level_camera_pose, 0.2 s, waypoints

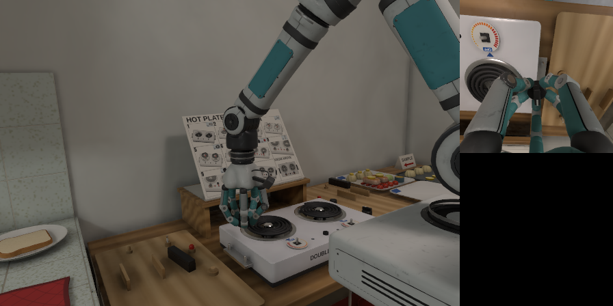R 21 307 741, -1 100 0, -94 -1 34, 27, tips 0 -20 145, 20 -6 146, 13 18 146, -13 18 146, -19 -6 146. Base. Camera 446, -1 18 98, 100 5 0
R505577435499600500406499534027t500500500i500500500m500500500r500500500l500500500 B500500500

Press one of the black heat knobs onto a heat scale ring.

R520577433499600500408500538012t500523485i465509474m479472476r522475477l533510475
